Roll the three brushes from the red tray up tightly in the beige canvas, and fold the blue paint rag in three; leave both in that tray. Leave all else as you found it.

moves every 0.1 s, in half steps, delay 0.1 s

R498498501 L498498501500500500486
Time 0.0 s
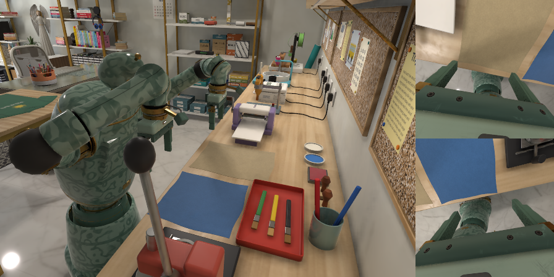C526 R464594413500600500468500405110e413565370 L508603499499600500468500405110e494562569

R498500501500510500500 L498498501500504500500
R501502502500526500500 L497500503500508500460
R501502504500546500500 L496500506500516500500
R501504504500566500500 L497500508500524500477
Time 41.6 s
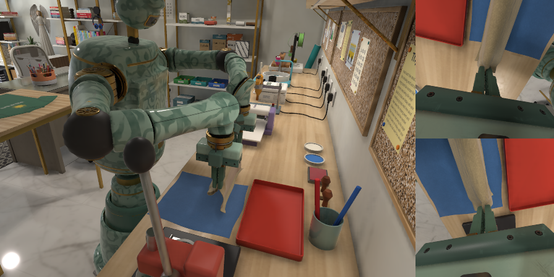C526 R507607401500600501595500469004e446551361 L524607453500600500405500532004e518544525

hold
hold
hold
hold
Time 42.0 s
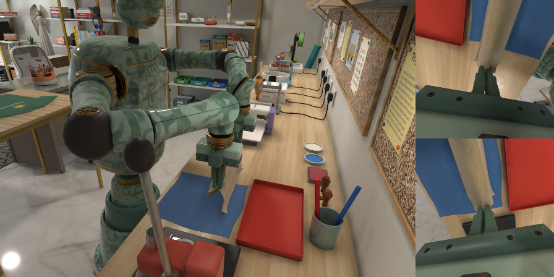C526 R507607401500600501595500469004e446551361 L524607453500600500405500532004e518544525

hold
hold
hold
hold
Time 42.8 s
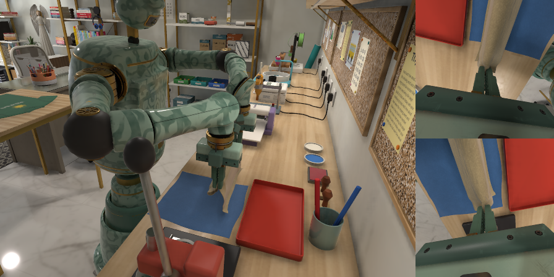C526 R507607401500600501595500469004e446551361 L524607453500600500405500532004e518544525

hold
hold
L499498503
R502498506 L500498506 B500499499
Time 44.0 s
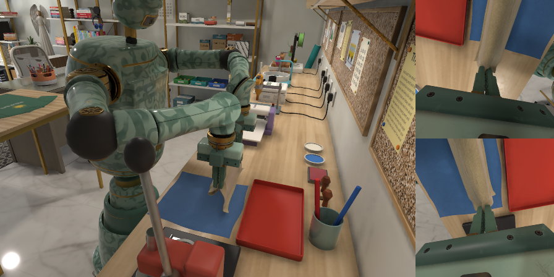C526 R507607401499600500595501468004e448550360 L524607453500600500405500532004e523543525

R533500552500492500500 L516500558500492500500 B500488479
R532500554502492499500 L516498558502492499500 B500488478
R532498554502490499500 L517498560502490499500 B500488477
R534498555499490498500 L515498561500490500500 B500487476
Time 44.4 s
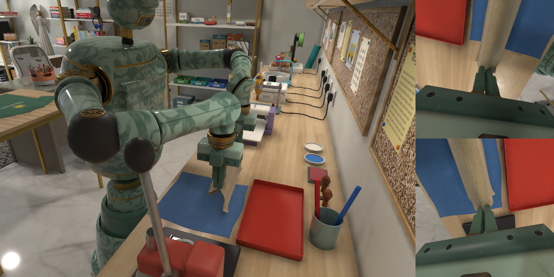C526 R507607402499600500595501468004e449551358 L524607453500600499405500532004e526542526

R535498557499490498500 L516498563500490500500 B501487476
R534500553500492500500 L517500560501490502500 B501487477
R533500552500492500500 L518500557501492502500 B500488477
R530498550500492500500 L516500556502492499500 B500489478
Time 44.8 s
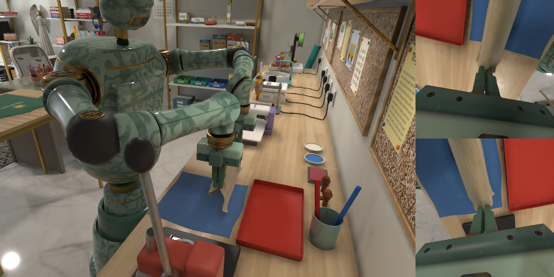C526 R507607401500600500595500468004e450551357 L524607453500600499405500531004e529541525

R528498549501492497500 L512498553502492499500 B500489480
R526498546501492497500 L513498549500492500500 B500490482
R523500538500492500500 L512500542500494500500 B500491483
R519498533500494500500 L510498537500494500500 B500492485
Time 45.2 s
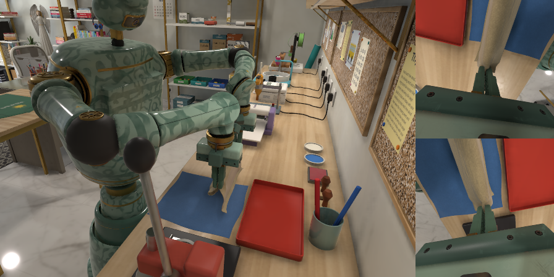C526 R507607401500600501595500468004e449551357 L524607453500600499405500532004e531541525

R517498528500496500500 L510498531 B500493488
R513498523 L508498525502496499500 B500495491
R510500515500498500500 L505500519 B500497493
R506500510 L503500512 B500498496
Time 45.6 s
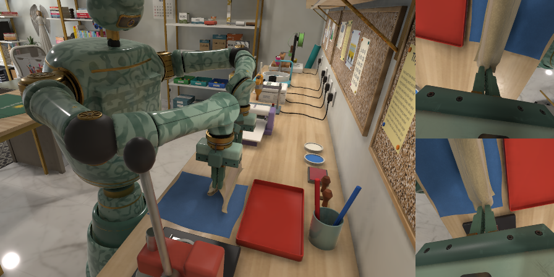C526 R506607401500600501595501468004e448551358 L524607453500600500405500532004e531540524

hold
R498498501
hold
hold
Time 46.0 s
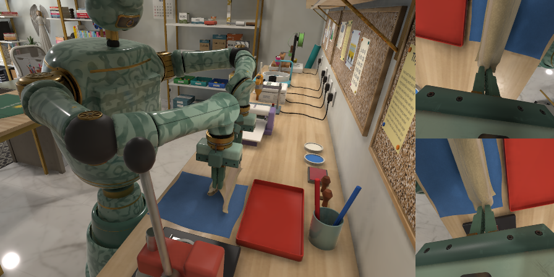C526 R506607401500600501595501468004e448551358 L524607453500600500405500532004e531540524

hold
hold
hold
hold
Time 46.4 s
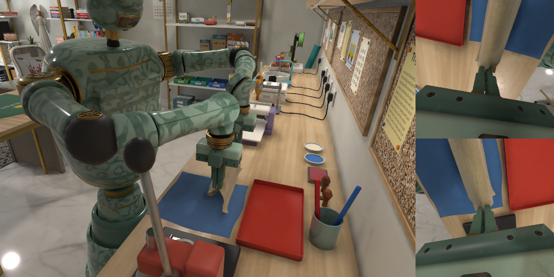C526 R506607401500600501595501468004e448551358 L524607453500600500405500532004e531540524

hold
hold
R509506486 L509506486
R522512468 L523514470
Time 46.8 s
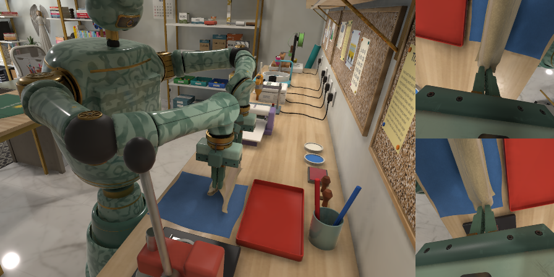C526 R507607401500600501595500468004e448551358 L524608452500600500405500532004e531540524

R537522447 L535522448
R549528434497500499500 L547530434
R559532432496500495500 L560532434499500496500
R567532440494500491500 L569532441497500493500
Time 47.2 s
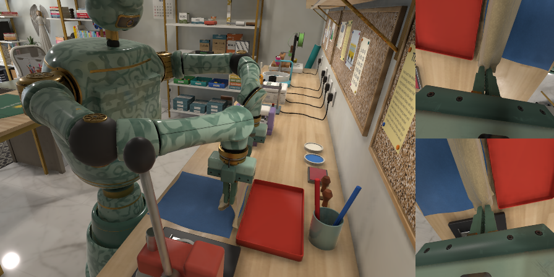C526 R515612389500600500595501468004e449553359 L532613441500600501405499532004e531545514

R575530451495500487500 L576530453493500488500
R582526464493500483500 L582528464493500481500
R585524471491500478500 L585526471491500478500
R583524472490500474500 L584524474490500474500
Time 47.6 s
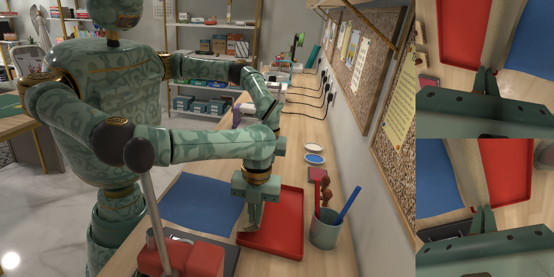C526 R532618380508600497594491468004e455557366 L549620431509600497406509532004e530551504

R581522471488500470500 L582522472490500469500
R580520473488500468500 L580520473489500468500
R578516474486500465500 L576514475489500466500
R569510478487500462500 L569510479488500464500
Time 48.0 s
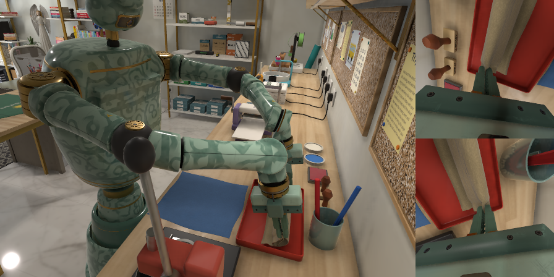C526 R549624374528595490590470469004e461562375 L566625425529595490410530531004e528557499

R540504487487500462500 L542504488487500462500e502502510
R510500498488500464500 L509502496487500462500
R482502509489500468500 L481502507489500466500
R465506516491498471500 L465508514489500472500
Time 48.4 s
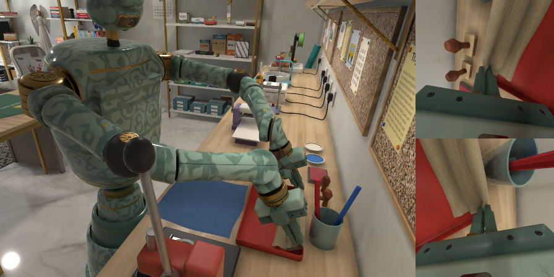C526 R556625371551584482579446472004e458567372 L573626423552584483421555527004e528559500

R457516517493498477500 L458514514492500480500
R457520517496500484500 L460518513494500485500
R468518512497500493500 L470518512
R482514509 L481514507
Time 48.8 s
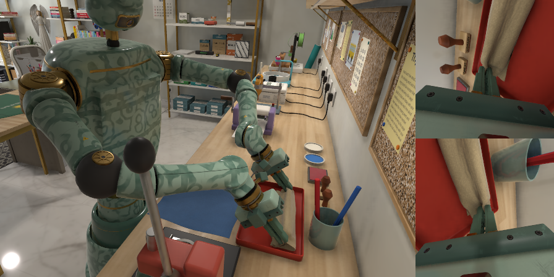C526 R547628374563575478571434475004e447572361 L564629426563574478429567524004e529561505

R491508504 L493508503
hold
L499500503
L499500503
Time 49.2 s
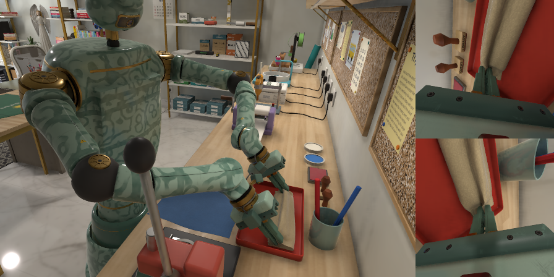C526 R546630375563574478570433476004e445574360 L563631426563574478429567524004e529562506

hold
hold
R500500500500500500510 L498500501500500500510
R498498501500500500503 L499498503499500498504
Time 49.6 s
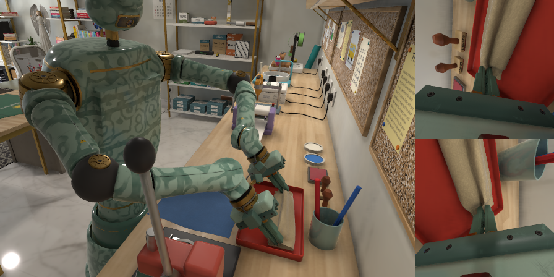C526 R546630375563575478571433476006e445574360 L563631426563575478429567524004e529562506

hold
R496496501 L496496501502500499509
R491486504501500502506 L489486504501500504515
R474468506504500511500 L474468510504500511500
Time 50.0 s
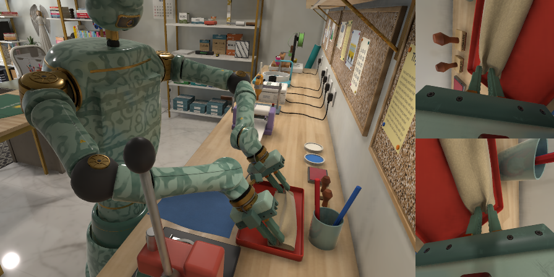C526 R545629375563575478571434476014e445574360 L562630427563574478430567524020e529562506

R457454510508500520511 L458454519508500520505e508456514
R441452519509500529500 L440454521509500529500e507450512
R428460526511500534504 L428460524511500534503
R422468531513500538500 L420468527513500538500
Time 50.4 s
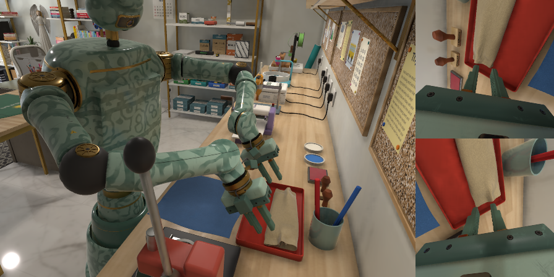C526 R535621378550585482580447473029e444566356 L552622431550585482420553527028e531555509

R411476535515500537500 L410476529513500538500
R393484544514500535500e479464480 L393484533512500536500
R380492551511500532503 L378492539512500532504
R374500556508500527500 L371500544509500524500
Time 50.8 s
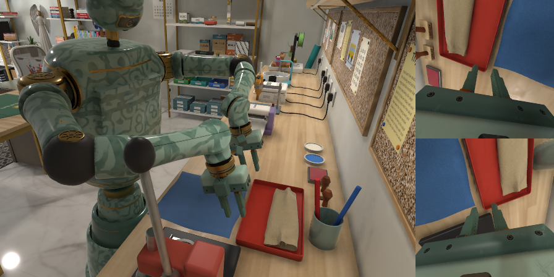C526 R515617386527596491591471469032e440558352 L532618437527596490409529531032e531548512

R369506555508500520500 L370506547508498520500
R369508555507498519500 L370510547506498521500
R369508555508498520500 L369510545508500520500
R370508557508500520500 L370510547507500519500
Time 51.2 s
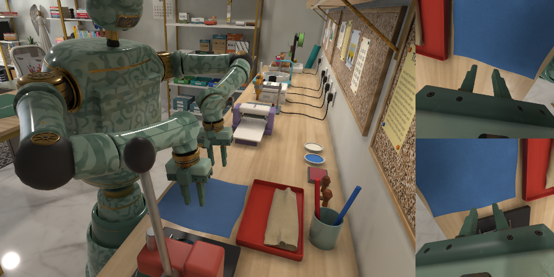C526 R488618397513599496594486469032e433557347 L505619447512599495406513531032e531545512

R379508552507500519503e479504491 L379508543507498517500
R405506542504498516500e489502494 L402506536506498515500
R436502527503498512500 L434504524504500511500
R467500515 L468502512
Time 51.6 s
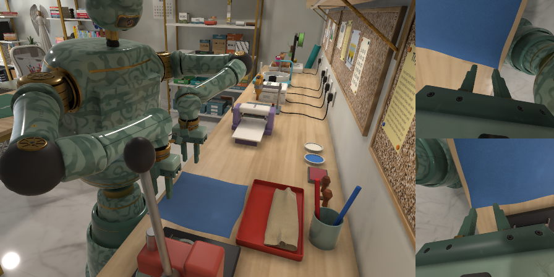C526 R466619406502600499595498469035e428558345 L483620455502600500405502531032e530544506

hold
hold
hold
hold
hold
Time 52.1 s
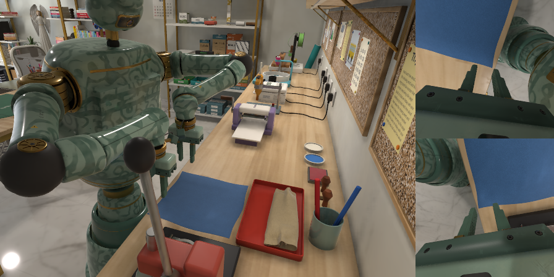C526 R463619407500600500595500469035e428559345 L481621456500600500405500531032e530545505

hold
hold
L497500499
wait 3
R520500492499502498500 L519500495
